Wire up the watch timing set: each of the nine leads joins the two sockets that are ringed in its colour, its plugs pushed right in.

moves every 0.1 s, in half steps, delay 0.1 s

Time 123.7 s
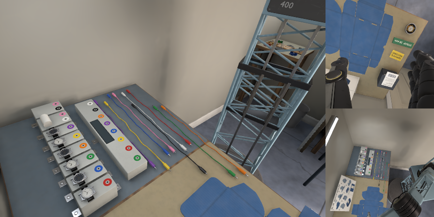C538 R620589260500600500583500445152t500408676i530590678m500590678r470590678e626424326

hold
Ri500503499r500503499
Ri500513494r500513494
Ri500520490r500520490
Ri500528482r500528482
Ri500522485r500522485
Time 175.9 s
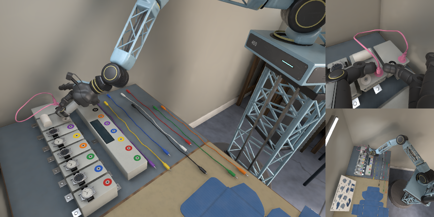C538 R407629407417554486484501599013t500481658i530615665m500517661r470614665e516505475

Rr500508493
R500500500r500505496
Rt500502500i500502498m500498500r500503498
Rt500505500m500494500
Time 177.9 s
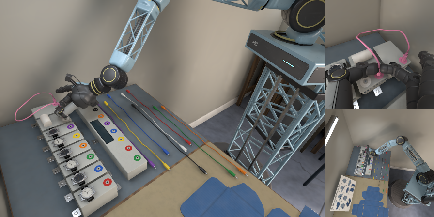C538 R406630407417553487485501599000t500487655i530600674m500509657r470599674e515508474

Ri500499500r500496501
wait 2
R502532500500500500500t500516491i500503498m500474482r500503499
R500518498t500506497i500513493m500488493r500512494
R500510498t500495502i500523485m500505501r500522488
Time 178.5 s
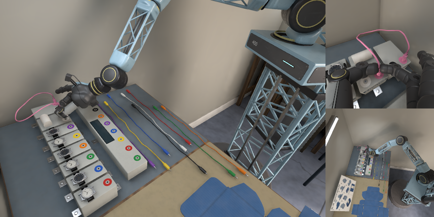C538 R406630407417554487485501599000t500487655i530599674m500509657r470596675e516508474

R502500498t500490503i500522485m500512503r500521487
R510478500t500489503i500515488m500513503r500516489
R522448505m500512502r500512491
R544420507t500497501m500504501
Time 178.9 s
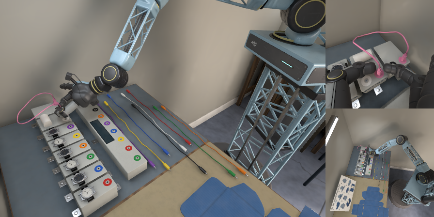C538 R408627407417554487485501599018t500478658i530623659m500520660r470619662e516506474

R562408506498500500500
R580414500488498494500m500498500
R592426494476496487500
R600446487466494483500
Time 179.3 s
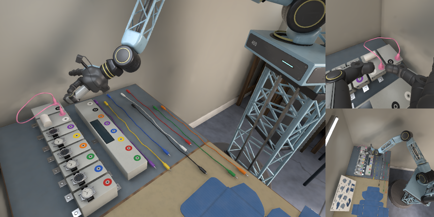C538 R422610407418555483485507599022t500476658i530625657m500522660r470624657e521488481

R607466477460492481500
R611488467457492477500
R613500463455492471500
R611508461457492467500
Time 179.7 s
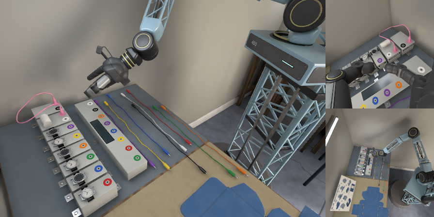C538 R444603402427559464484536592022t500476658i530625657m500521660r470625657e530483500

R609512461459492463500
R609512459461492457500
R607512459463492453500
R603512461469494451500
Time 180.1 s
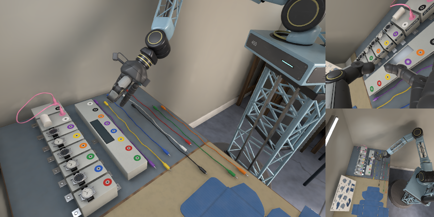C538 R467605393446563445495563577022t500476658i530625657m500521660r470625657e536490516

R601512461473496449500
R599510459479496445500
R599510459483496444500
R599508459490498442500
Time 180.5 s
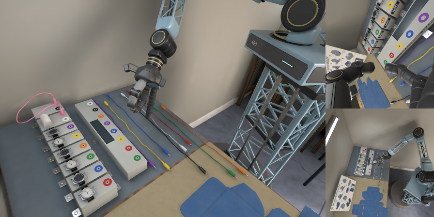C538 R489608385471568432519573565022t500476658i530625657m500521660r470625657e538490518

R599510461494498442500
R599510459502498442500e475414381
R601510457510500442500e476418363
R603510455516502442500e480426357
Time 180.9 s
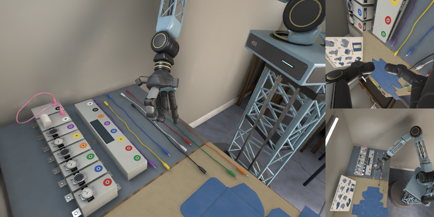C538 R510610377499572430548562563022t500476658i530625657m500521660r470625657e534476502

R605510455519502446500e484444364
R601510459523502453500e487458374
R595512461525502459500e491466378
R587520462527504463500e493472370
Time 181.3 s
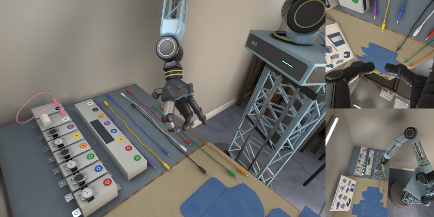C538 R531612368524576440567532567022t500476658i530625657m500521660r470625657e530465476

R581530464527504469500
R575540466529504473500
R563558474529504477500
R547574477529504479500
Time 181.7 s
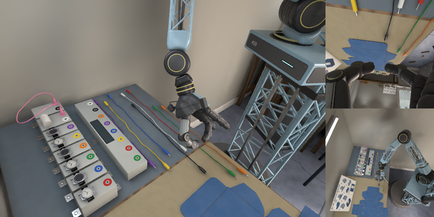C538 R548619362539579453574504568022t500476658i530625657m500521660r470625657e529462450

R532588485524504483500
R518594490516502488500
R510584496510502494500e475574457
R502562500
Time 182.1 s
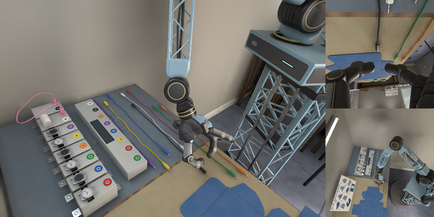C538 R554638359548580464574485565022t500476658i530625657m500521660r470625657e525473428

R500536502
R500514500
hold
R500500500
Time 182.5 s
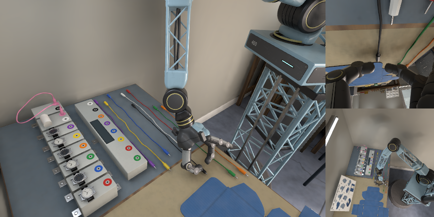C538 R554645359547581465575484564022t500476658i530625657m500521660r470625657e522481426

hold
R500502500
R502506500
R502510500500502500500
R502512500
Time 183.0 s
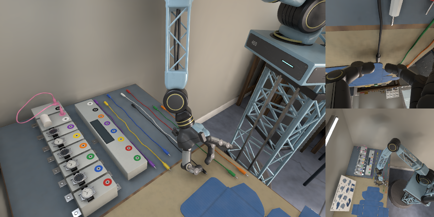C538 R555646359547581465575484564022t500476658i530625657m500521660r470625657e522482425

R500510500500502500500
R500510498
R500510500
R500512500
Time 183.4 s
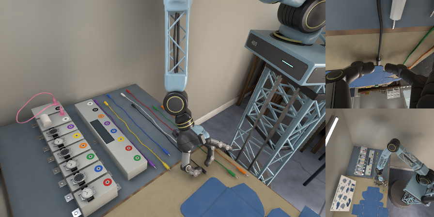C538 R555648359547581464576484564022t500476658i530625657m500521660r470625657e521484426

R500512500
R500510500
R500508500
R500500500
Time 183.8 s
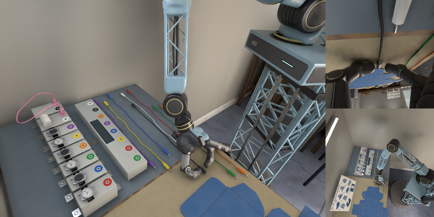C538 R555650359547581464576485564021t500477658i530625657m500521660r470625657e521486425

hold
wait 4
Rt500502500m500497500
R500502500t500504500m500495500
Rt500504500m500495500
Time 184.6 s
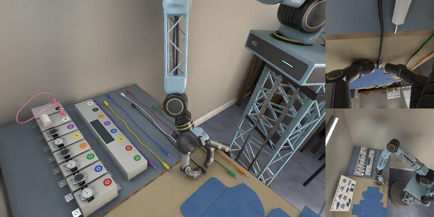C538 R555650359547581464576485563021t500477658i530625657m500521660r470625657e521486425

Rt500504500m500495500
R500504502t500503500m500495500
Rt500503500m500495500
Rt500503501m500495500
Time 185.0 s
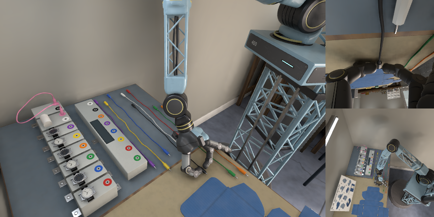C538 R554650359547581464576485564010t500481658i530625657m500515660r470625657e521486425

Rt500503501m500495500
R502502500t500504501m500498500
Rt500500499m500498498
R502502500t500502498i500497503m500493496r500497502
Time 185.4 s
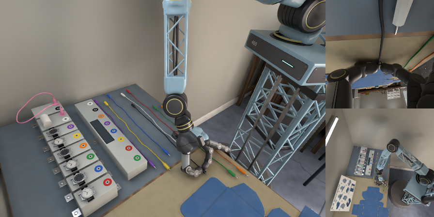C538 R554650359546581464576485564004t500484658i530625657m500511661r470625657e521486426

R502494500i500494505m500492495r500496504
R500482500t500504498i500493506m500491495r500494505
R500464500t500505497i500496504m500491495r500493505
R498446500500500502500t500506497i500494504m500490495
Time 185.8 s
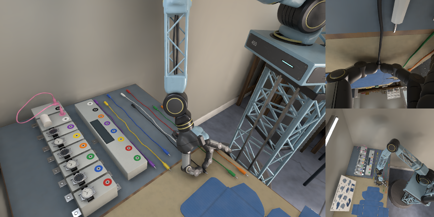C538 R554648359547581464576485563004t500483658i530620661m500511660r470621660e521485426

R492418502496500514500r500493505
R482398508491498524500t500507496i500497502m500489494r500494505
R460396517489498532500t500508496i500501499m500488493r500494504
R435408524491498536500m500487493r500492505
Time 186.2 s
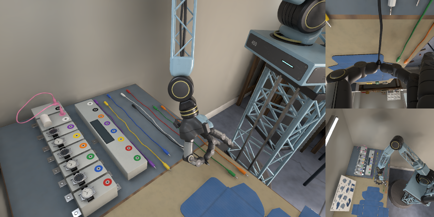C538 R552633359539584462577493564004t500483658i530610669m500510661r470613666e527468431

R413434530493498538500t500509495m500486492r500495503
R401454533495496540500r500497502
R393472535499498544500t500510495m500485491
R389480535503498546500t500510494i500505496m500484490r500501500
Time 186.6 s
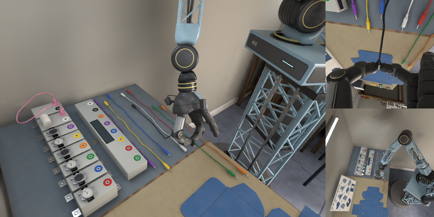C538 R535618365516589458574518565004t500483658i530609670m500510661r470606671e535452443

R391484535505498548500t500511494i500506496r500502499
R389484535509498548500m500483489
R389484535515500548500t500511493m500482489r500501499e519476466
R389484531519500547500t500512493m500481488e524474431
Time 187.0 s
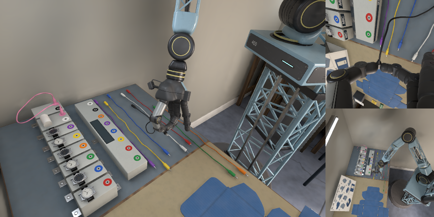C538 R512614373486591461563538568004t500483658i530611668m500511661r470607670e538448448

R391486529523500547500e526480409
R387484531527502545500t500513492m500480487r500499500e525488401
R387484533531502543500e519500404
R389484533533502541500m500479486r500498501e515510404
